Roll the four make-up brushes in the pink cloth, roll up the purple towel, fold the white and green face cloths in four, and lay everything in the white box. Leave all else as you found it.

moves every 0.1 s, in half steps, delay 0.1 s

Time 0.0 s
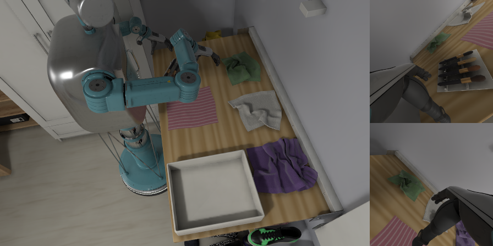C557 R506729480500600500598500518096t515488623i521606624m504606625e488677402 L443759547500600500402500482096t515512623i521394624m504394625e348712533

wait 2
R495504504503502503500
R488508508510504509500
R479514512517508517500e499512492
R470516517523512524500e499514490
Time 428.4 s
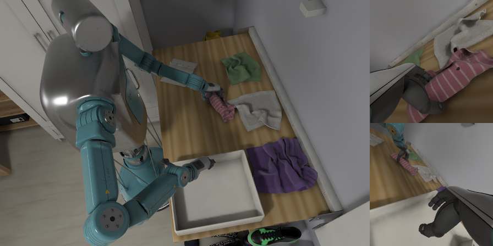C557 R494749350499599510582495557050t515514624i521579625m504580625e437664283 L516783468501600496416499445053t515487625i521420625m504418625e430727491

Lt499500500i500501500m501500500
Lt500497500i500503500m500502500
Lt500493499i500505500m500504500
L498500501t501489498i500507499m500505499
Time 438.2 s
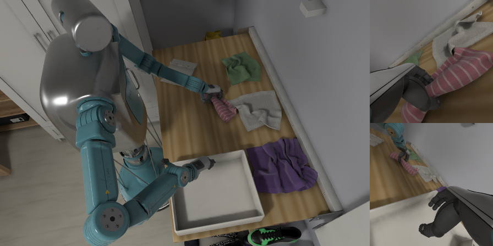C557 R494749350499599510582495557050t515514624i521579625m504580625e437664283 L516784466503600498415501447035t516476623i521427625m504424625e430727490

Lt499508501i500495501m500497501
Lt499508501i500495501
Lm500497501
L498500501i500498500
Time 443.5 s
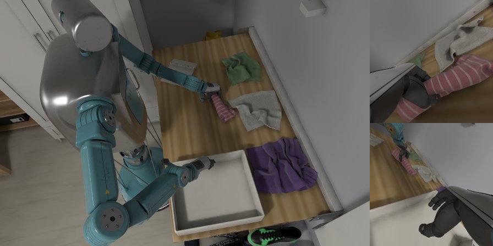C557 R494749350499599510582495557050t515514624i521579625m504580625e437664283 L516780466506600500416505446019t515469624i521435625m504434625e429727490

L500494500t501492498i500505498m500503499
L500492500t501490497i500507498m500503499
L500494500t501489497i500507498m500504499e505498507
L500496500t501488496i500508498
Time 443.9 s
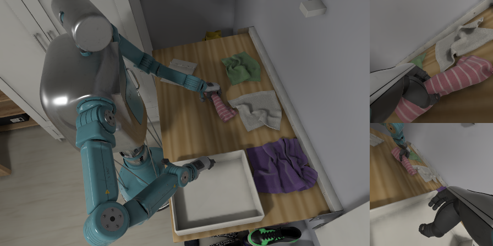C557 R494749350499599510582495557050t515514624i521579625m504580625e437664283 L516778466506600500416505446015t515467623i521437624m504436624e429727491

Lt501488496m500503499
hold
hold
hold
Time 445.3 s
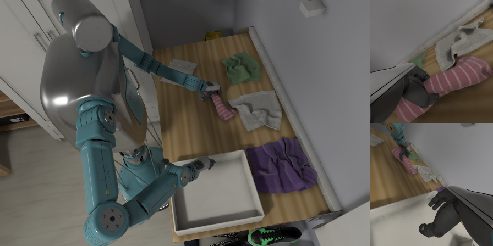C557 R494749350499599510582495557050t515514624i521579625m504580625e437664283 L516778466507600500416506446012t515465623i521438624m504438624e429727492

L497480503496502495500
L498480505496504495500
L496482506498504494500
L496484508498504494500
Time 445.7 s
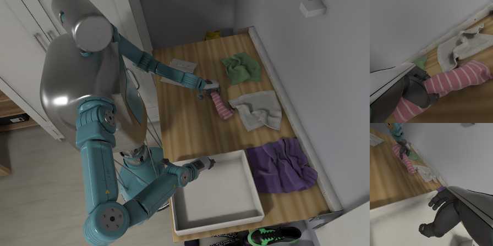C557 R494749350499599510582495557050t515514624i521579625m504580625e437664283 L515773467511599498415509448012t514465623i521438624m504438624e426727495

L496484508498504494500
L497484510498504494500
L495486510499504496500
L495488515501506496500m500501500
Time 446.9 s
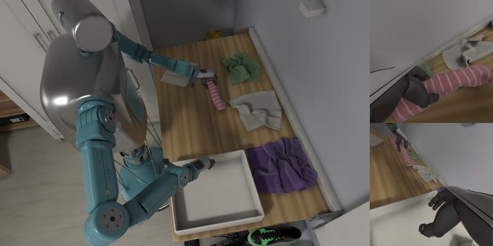C557 R494748350499599510582495557050t515514624i521579625m504580625e437664283 L512766479520598494410516460011t514465623i521438624m504440624e417723513

L490494544499510498500i500508498
L493494539501508497500
L493496528501506497500
L497498514500504500500
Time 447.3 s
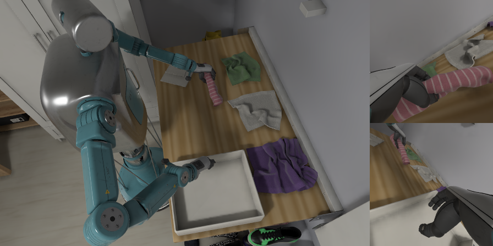C557 R494748350499599510582495557050t515514624i521579625m504580625e437664283 L510765488521597493408518466011t514465623i522438624m504440624e413720520

L499500504
hold
hold
hold
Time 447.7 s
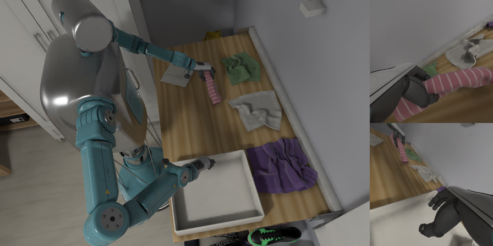C557 R494749350499599510582495557050t515514624i521579625m504580625e437664283 L510765489521597493407518467011t514465623i522438624m504440624e413719520

hold
hold
hold
L499498509
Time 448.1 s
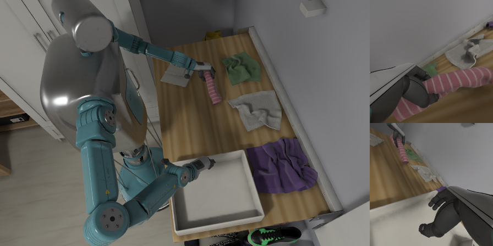C557 R494748350499599510582495557050t515514624i521579625m504580625e437664283 L510765489521597493407518467011t514465623i522438624m504440624e413719520

L499496520497500499500
L499496534
L500496542497502497500i499508498
L499496545497502497500
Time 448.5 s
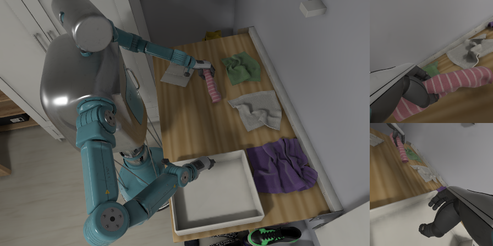C557 R494748350499599510582495557050t515514624i521579625m504580625e437664283 L510764494522597491407518467011t514465623i522438624m504440624e411717524

L498496543497500497500
L500496542497500497500
L500498542
L498500543499500498500
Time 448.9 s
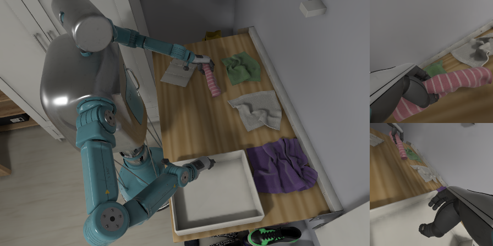C557 R494749350499599510582495557050t515514624i521579625m504580625e437664283 L510764503524596489408519467011t514465623i521438624m504440624e408713528

L498500543499500496500
L498500541
L500500540e495476521
L498500543501502497500
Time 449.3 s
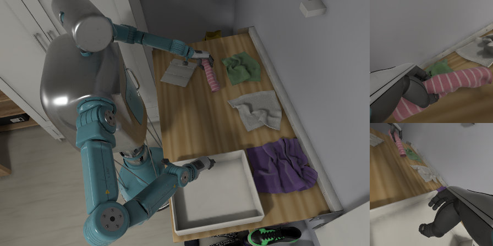C557 R494748350499599510582495557050t515514624i521579625m504580625e437664283 L510764512526596488408521467011t514465623i521438624m504440624e406709532

L497502546
L495508544501500496500
L497508544501500496500
L497510539501500496500
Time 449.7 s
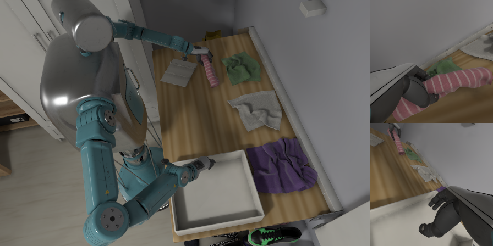C557 R494749350499599510582495557050t515514624i521579625m504580625e437664283 L509765521528595489408523468011t514465623i521438624m504440624e404706535

L499510532
L501512521501500497500
L503512514503500497500
L505512507503500497500
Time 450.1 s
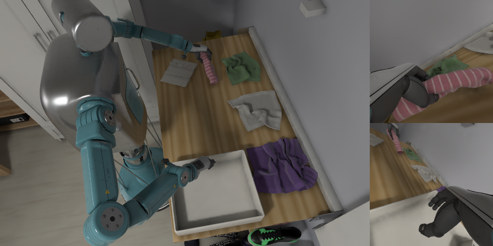C557 R494749350499599510582495557050t515514624i521579625m504580625e437664283 L509767527530595489409525468011t514465623i521438624m504440624e404706535

L506514504
L508516504504500499500
L510518503506500498500
L509518501506500500500i499508498
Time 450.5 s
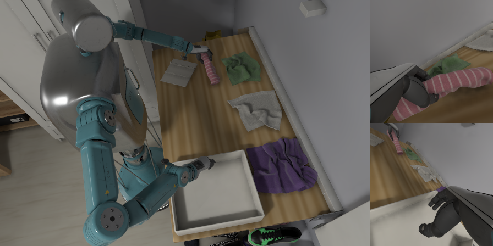C557 R494748350499599510582495557050t515514624i521579625m504580625e437664283 L510770528531595492409527469011t514465623i521438624m504440624e405708533

L509518501504500501500
L509518501504498501500
L509516501506498498500
L510514503506500498500
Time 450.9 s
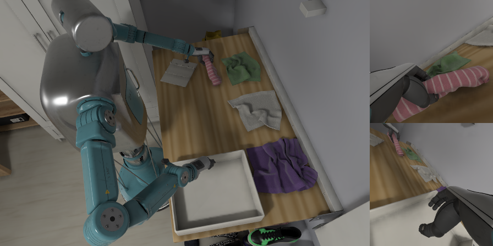C557 R494748350499599510582495557050t515514624i521579625m504580625e437664283 L512774528531595495409528469011t514465623i521439624m504440624e407711530

L508514504504500501500i500508498
L510512503504500501500
L509512501504500501500
L509510501504500501500m500502499
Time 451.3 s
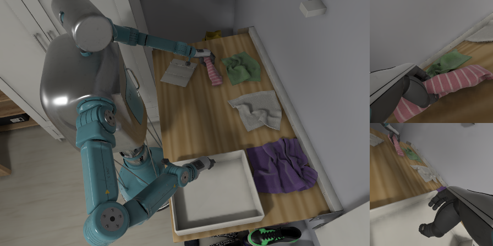C557 R494748350499599510582495557050t515514624i521579625m504580625e437664283 L514777529532595499409530470011t514465623i521439625m504440624e409713528

L507510502504500501500t503488496
L509510501504500499500
L509512501504500499500
L510510503504500501500
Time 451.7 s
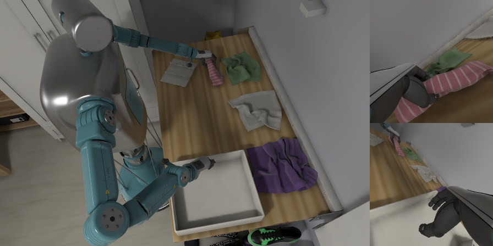C557 R494748350499599510582495557050t515514624i521579625m504580625e437664283 L516780529532595501409531471010t514465623i521440624m504440624e411715525

L508508504
L507506502503500501500
L504506501
L503504501502500499500
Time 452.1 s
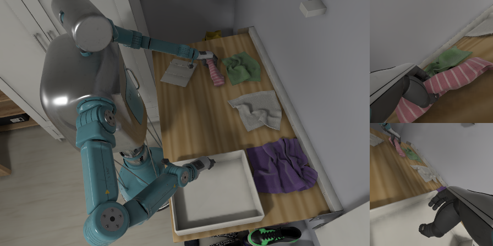C557 R494748350499599510582495557050t515514624i521579625m504580625e437664283 L518781530531595503409531472010t515465623i521440624m504440624e413715524

hold
hold
hold
hold
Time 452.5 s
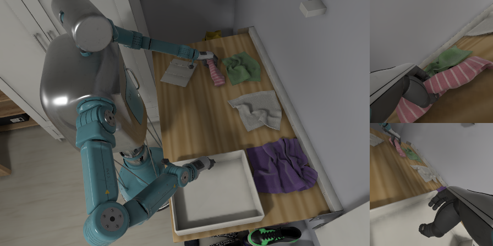C557 R494749350499599510582495557050t515514624i521579625m504580625e437664283 L518781530532595504409531472010t515465623i521440624m504440624e413716524

hold
hold
Lt501490497i499506498
L502500499501500502500t501498500i499501500m500498501
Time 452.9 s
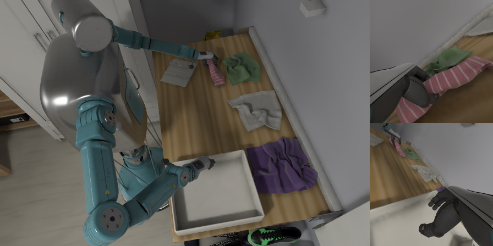C557 R494749350499599510582495557050t515514624i521579625m504580625e437664283 L518781530532595504409531472010t515465623i521440624m504440624e413716524

Lt500505501i500496501m500495501
Lt500507501i500495501
L500500500499500503500t500510501i500493501m500494501
Li500496500m500498500
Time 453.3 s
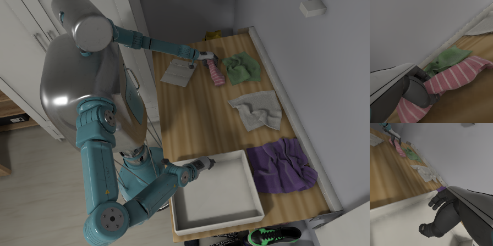C557 R494749350499599510582495557050t515514624i521579625m504580625e437664283 L518781530530595503409530472022t515472624i521434625m504434625e414715524

Lt500507500i500495500m500496500
L500500500501498502500t500501500i500499500m500498500
Lt500503500i500496500m500495500
L502498499499500503500t500501500
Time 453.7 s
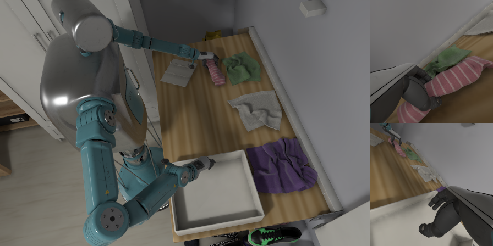C557 R494748350499599510582495557050t515514624i521579625m504580625e437664283 L518781530529596504409529472031t515477624i521431626m504431625e414715524

Lt501504500i500496500m500496500
Lt501502500
L500500500499500503500t501504500i500496500m500496500
Lt500502500i500498500m500498500
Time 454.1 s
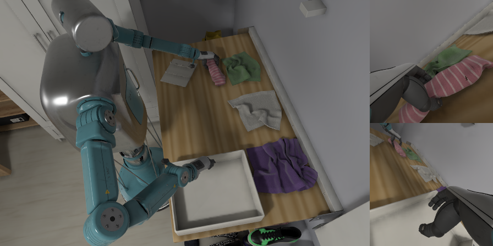C557 R494749350499599510582495557050t515514624i521579625m504580625e437664283 L518781530528596503408528472038t515480624i521427626m504427625e415714525

L500498500499500503500t500504500i500496500m500496500
L500500500499500504500t500502500i500498500m500498500
Lt500504500i500495500m500495500
L502498499499500503500t500502500i500498500m500498500
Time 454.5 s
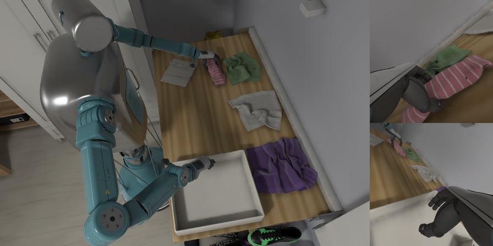C557 R494748350499599510582495557050t515514624i521579625m504580625e437664283 L518781530526597502408525471047t515484624i521423626m504422625e416713526

L500498500499500503500t500505500i500495500m500495500
L500498500499502504500t500502500i500498500m500498500
Lt500505500i500494500m500495500
L501498502499500503500t500502500i500498500m500498500
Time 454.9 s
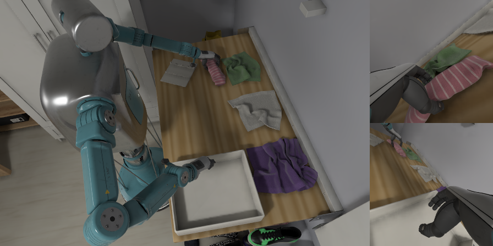C557 R494748350499599510582495557050t515514624i521579625m504580625e437664283 L518781530523597502407523472054t515488624i521419626m504419625e417712527

L500498500499500503500t500505500i500495500m500495500
L500498500499500504500t500502500i500498500m500498500
L500498500t500505500i500495500m500495500
L502496499499500503500t500502500i500498500m500498500
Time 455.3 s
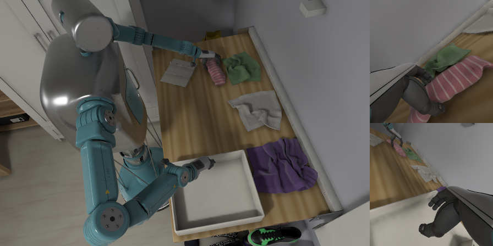C557 R494748350499599510582495557050t515514624i521579625m504580625e437664283 L518780530521598501406521472062t515492624i521414626m504414625e418711527

L502496499499500503500t500504500i500496500m500496500
L500496500499500503500
L500494500t500504500i500497500m500497500
L500488500i500498500m500498500
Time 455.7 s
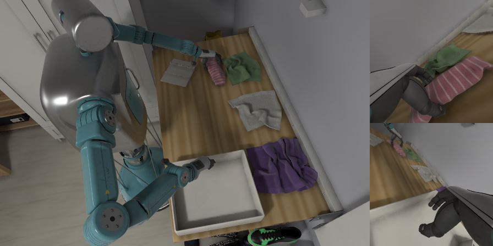C557 R494749350499599510582495557050t515514624i521579625m504580625e437664283 L518779530520598500406519472071t515496624i521410626m504410625e418710528

L499480498501500502500t500503500i500498500m500498500
L499472498i500498500m500498500
L499464496499502503500m500498500
L499462496t500501500i500498500m500498500
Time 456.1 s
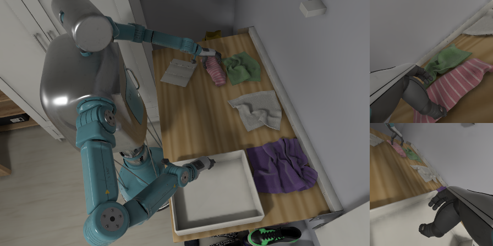C557 R494749350499599510582495557050t515514624i521579625m504580625e437664283 L518775529519598501406518472075t515498624i521408626m504408625e417708531

L497462497t500501500
L496462495500502500500e494478519
L495466491
L495472487499502503500t500499500i500501500m500501500
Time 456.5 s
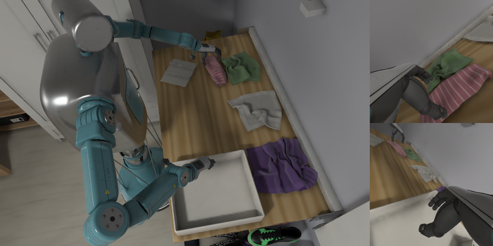C557 R494748350499599510582495557050t515514624i521579625m504580625e437664283 L517767528518598500405518473078t515499624i521407626m504407625e416703534

L492476477499502503500t500496500
L486474467501504502500t500498500m500502500
L481476454500504500500t500498500m500501500
L478478444498504501500t500493500i500504500m500503500
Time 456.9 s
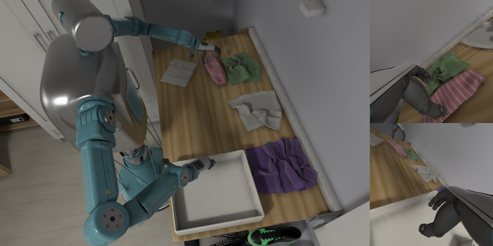C557 R494749350499599510582495557050t515514624i521579625m504580625e437664283 L515761523517599500405516475074t515497624i521407626m504408625e414702536

L475480435499506503500t500498500m500503500
L472480429499506503500t500496500m500505500
L468482422499506503500t500499500i500504500m500504500
L467482419499506503500t500497500i500501500m500501500
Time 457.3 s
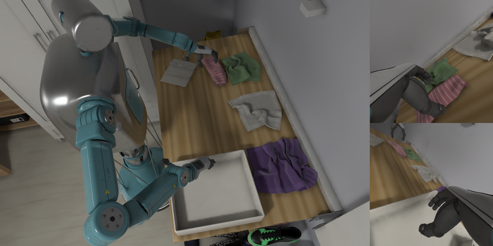C557 R494749350499599510582495557050t515514624i521579625m504580625e437664283 L509757509516599498404515478066t515493624i521411626m504412625e412704535

L472486429t500491500i500504500m500502500
L481490447501504502500t500498500m500502500e506508494
L490496472t500496500m500503500
Lt500503500
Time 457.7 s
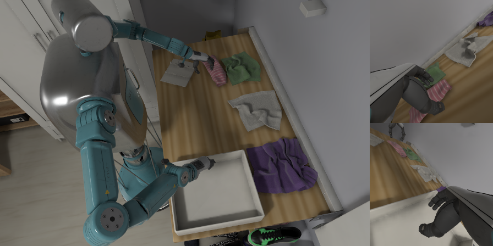C557 R494749350499599510582495557050t515514624i521579625m504580625e437664283 L504754495515599498403514481058t515488625i521415626m504415625e413706533

Lm500501500
hold
L500500500
L505502507t500503500i500498500m500498500
L511504517498498501500
